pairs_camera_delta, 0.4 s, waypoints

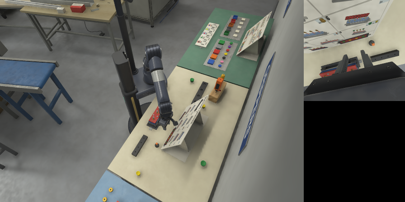R 99 168 1331, 9 58 81, -50 73 -47, 41. Base. Camera 1356, -9 -59 -81

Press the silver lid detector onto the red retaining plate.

position x=-70 y=+113 z=+43 rotation rx=-0.3 ry=-0.7 rz=-0.5 | base forward=+0 left=+0 turn_left=+0.0
